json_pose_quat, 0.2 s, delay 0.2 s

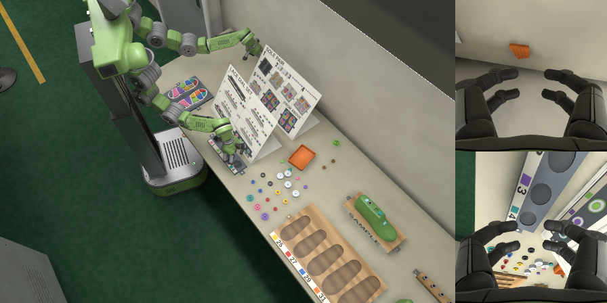R 371 -524 68, 14 -15 -98, 72 70 0, 37, tips 18 -26 131, 18 26 131, -18 26 131, -18 -26 130. L 712 78 56, 37 22 -90, -49 87 0, 36, tips 18 26 131, 18 -26 131, -18 -26 131, -18 26 131. Base. Camera 205 -1303 1593, 8 47 -88, 95 -30 -8
{"right": {"position": [0.371, -0.524, 0.068], "rotation": [0.093, 0.387, 0.916, -0.040], "gripper": 0.037, "thumb": [0.018, -0.026, 0.131], "index": [0.018, 0.026, 0.131], "middle": [-0.018, 0.026, 0.131], "ring": [-0.018, -0.026, 0.130]}, "left": {"position": [0.712, 0.078, 0.056], "rotation": [0.214, -0.249, 0.943, 0.059], "gripper": 0.036, "thumb": [0.018, 0.026, 0.131], "index": [0.018, -0.026, 0.131], "middle": [-0.018, -0.026, 0.131], "ring": [-0.018, 0.026, 0.131]}, "base": [0.000, 0.000, 0.000]}

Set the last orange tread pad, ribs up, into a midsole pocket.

{"right": {"position": [0.370, -0.524, 0.068], "middle": [-0.018, 0.026, 0.130]}, "left": {"position": [0.712, 0.077, 0.023], "rotation": [0.218, -0.249, 0.942, 0.058]}}
